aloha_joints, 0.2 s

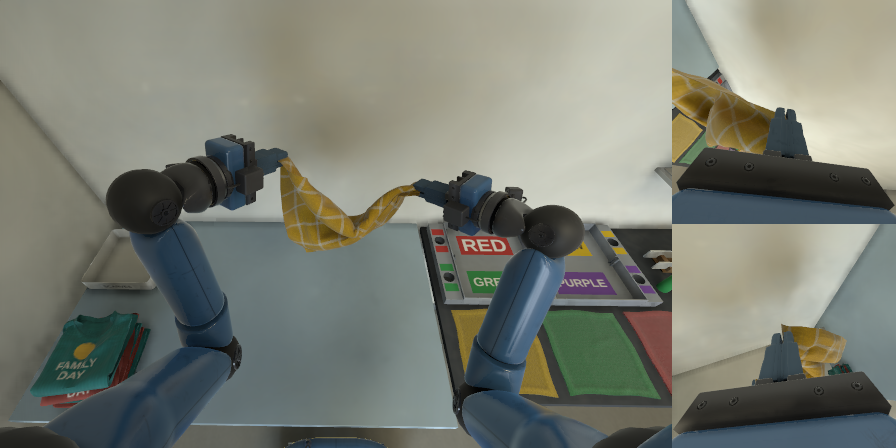R joints 17 14 137 53 -91 -114, 541 -166 568, 72 62 -30, -23 -20 -95, 3. L joints 1 27 145 34 -102 -90, 531 101 649, 78 -54 -32, 30 -12 95, 2. Torso joints 834. Base. Head 0 50. Camera 108 0 976, 64 0 -77, 0 -100 0
[0.018, 0.465, 2.537, 0.600, -1.778, -1.578, 0.02, 0.289, 0.252, 2.384, 0.930, -1.587, -1.992, 0.03, 0.834, 0.000, 0.000, 0.000, 0.000, 0.871]

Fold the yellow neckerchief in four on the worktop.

[-0.020, 0.530, 2.541, 0.539, -1.856, -1.593, 0.00, 0.287, 0.220, 2.379, 0.918, -1.559, -2.019, 0.00, 0.834, 0.000, 0.000, 0.000, 0.000, 0.873]
